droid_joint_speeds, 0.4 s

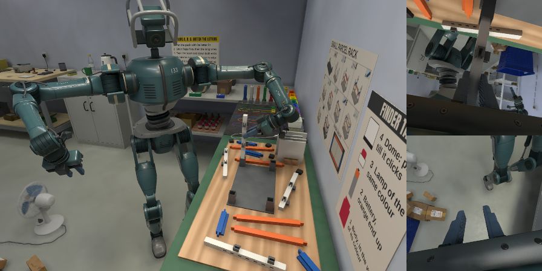R joints 109 75 -126 97 -69 96 29, 322 -413 145, -48 16 -86, 21 98 6, 33. L joints 99 57 -124 76 -30 96 -123, 392 295 182, -54 -62 -57, 76 -65 -1, 18. Torso joints 422. Base. Camera 1172 -236 645, -83 34 -45, 39 92 -3

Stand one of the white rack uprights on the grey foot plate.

[0.00, 0.00, 0.00, 0.00, 0.00, 0.00, 0.00, 0.70, -0.10, -0.03, 0.01, -0.05, -0.02, -0.04, -0.06, 1.00, -0.001, 0.000, 0.000, 0.000]
